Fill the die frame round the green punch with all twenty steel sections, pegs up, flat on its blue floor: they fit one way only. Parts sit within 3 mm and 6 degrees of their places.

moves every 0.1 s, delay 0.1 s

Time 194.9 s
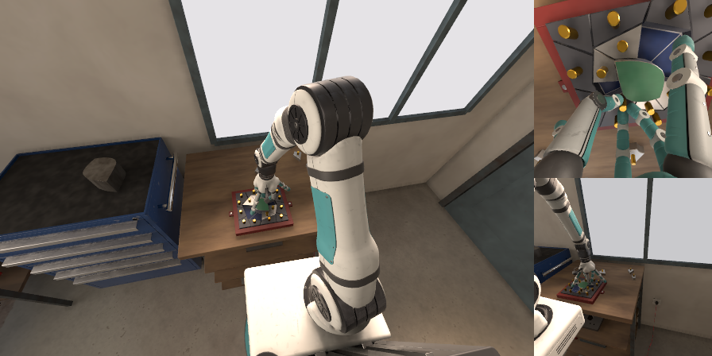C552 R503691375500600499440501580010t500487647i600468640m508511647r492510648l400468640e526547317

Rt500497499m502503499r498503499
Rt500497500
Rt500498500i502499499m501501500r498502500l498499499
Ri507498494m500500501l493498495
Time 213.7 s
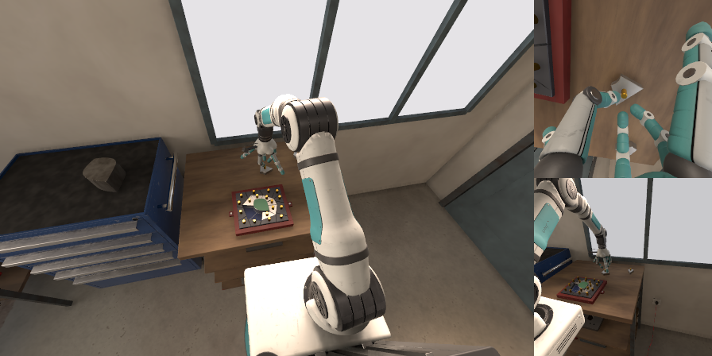C552 R501685421500600500546500589023t500480647i611464631m512516647r488516647l388463630e525568339

hold
R501499499
R501505499500501500500
R501512499500503500500
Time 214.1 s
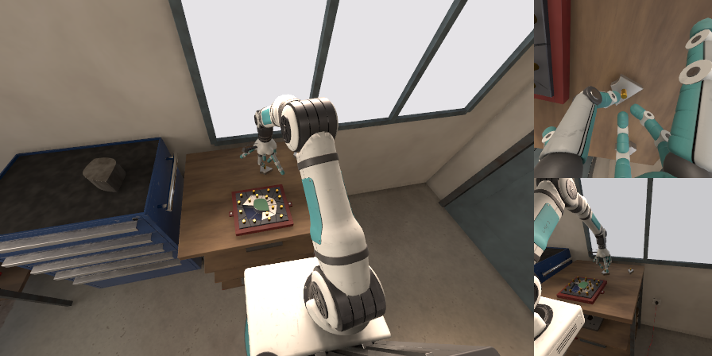C552 R501685422500600500546500589024t500480647i613463629m512516647r488516647l388463630e525568339

R501515500500503500500
R500515500
R501512500501501500500
R501508499
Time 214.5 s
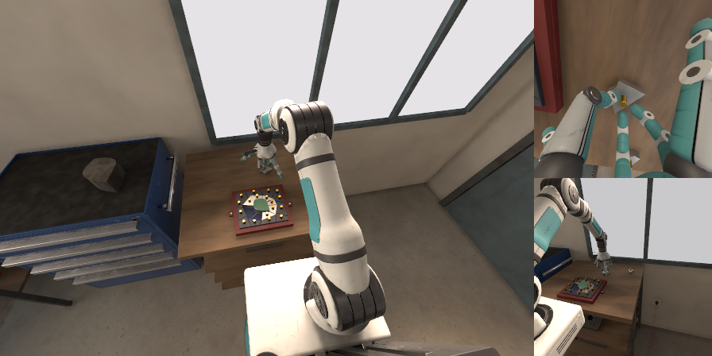C552 R500692422500600500549500587024t500480647i613463629m512516647r488516647l388463630e524571341

R501503499
R501500499
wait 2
Rt500501500m499499500r501499500l499500499
Rt500505500m497496500r503496500
Rt500505500
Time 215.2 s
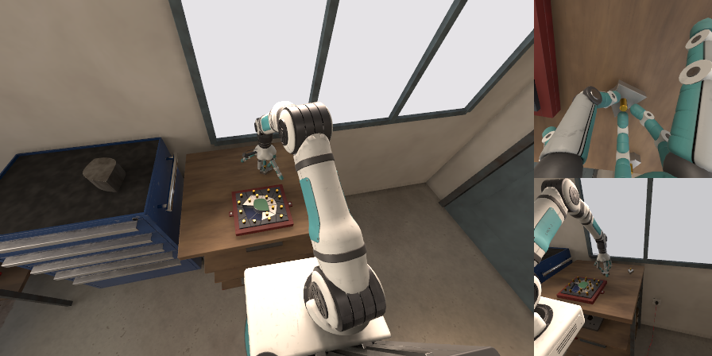C552 R501694422500600500550500587023t500480647i613463629m512516647r488516647l388464630e524572341

Rt500506500m497496500r503496500
Rt500506500m496495500r504496500
Rt500505500r503496500
Rt500501499m496495499r504495499
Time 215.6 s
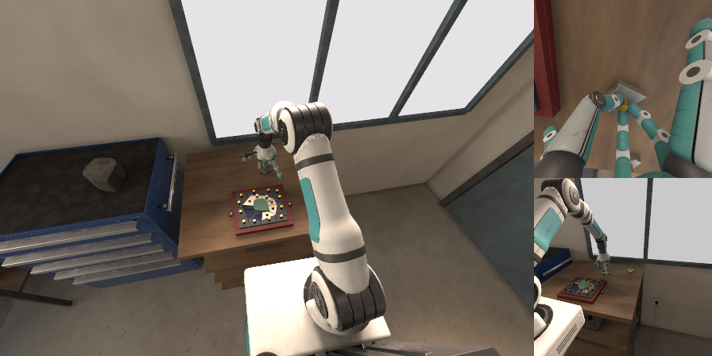C552 R501694422500600500550500587011t500487647i613463629m508511647r492511647l389464631e524572341

Rt500500499m499499499
Rt500508496i499500501m496494496r504495497l499500499
Rt500515492i494502505m493490493r506492493l502501502
Rt500520488m489486490r509488490l505501504
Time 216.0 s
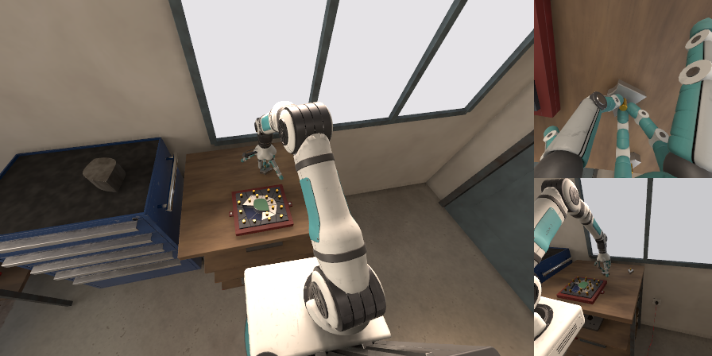C552 R501694422500600500550500587007t500488647i612463629m508510647r494509647l389464631e524572341

Ri494502505l507502506
Rt500517489i494502505m490486490l507502505
Ri494502505l506502505
Ri494502504l505502504
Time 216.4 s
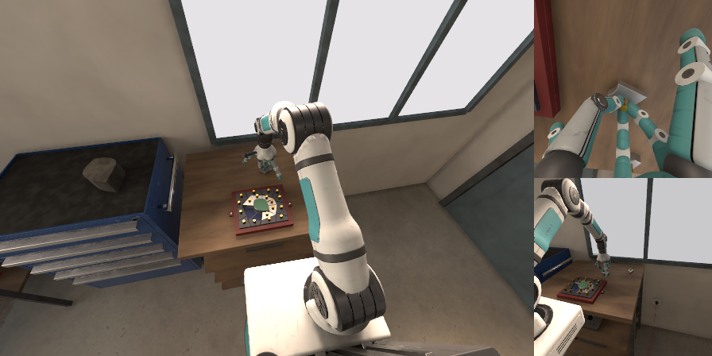C552 R501694422500600500550500587006t500489647i605466636m507509647r494509647l397467638e524572341

Ri494502504l505502504
R501498499i493502504l502501501
R501492499i493502504
R501484499i493502504
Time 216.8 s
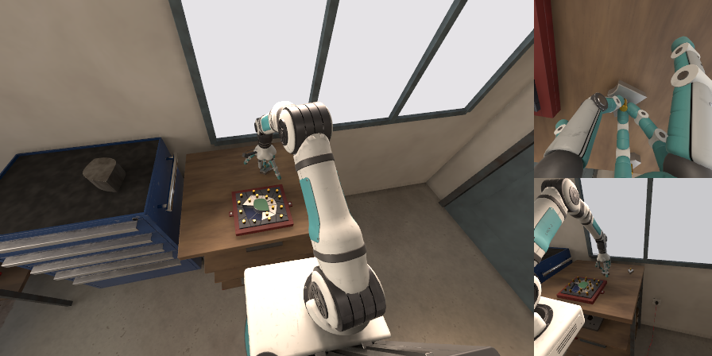C552 R501694421500600500550500587006t500489647i597469641m507510647r494509647l402469642e524572341

R500475497500497500500i494502503
R499468493500493500500
R497468486500485500500
R495475478500476500500
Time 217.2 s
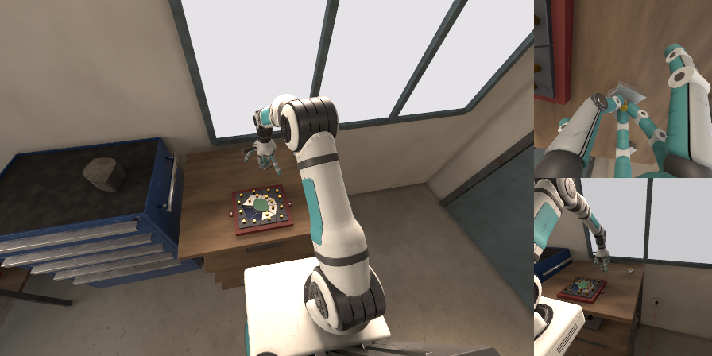C552 R500683420500600501543499590006t500489647i590471644m507510647r494509647l405469643e525567337

R493486470499468500500
R492493466499463500500
R491497464500461500500
R491498464500460500500
